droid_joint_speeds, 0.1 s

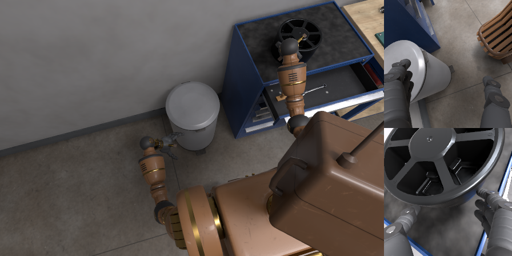R joints 42 15 81 -13 -94 143, 724 -460 1056, 42 -47 -78, -86 -48 -18, 100, tips 0 -60 145, 23 58 147, 0 58 147, -23 58 147. L joints 5 19 87 -123 92 149, 477 228 772, 1 -61 -79, -86 40 -32, 126, tips 0 75 145, 23 -74 147, 0 -74 147, -23 -74 147. Torso joints 796. Camera 101 205 1975, 36 -7 -93, -27 -96 -3

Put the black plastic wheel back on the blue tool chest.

[0.17, 0.18, -0.39, 0.16, 0.24, -0.04, 0.21, 0.000, 0.000, 0.000, 0.000, 0.000, 0.000, 0.000, 0.000, 0.000, 0.000, 0.000, 0.000, 0.00, 0.00, 0.00, 0.00, 0.00, 0.00, 0.00, 0.000, 0.000, 0.000, 0.000, 0.000, 0.000, 0.000, 0.000, 0.000, 0.000, 0.000, 0.000, 0.000]
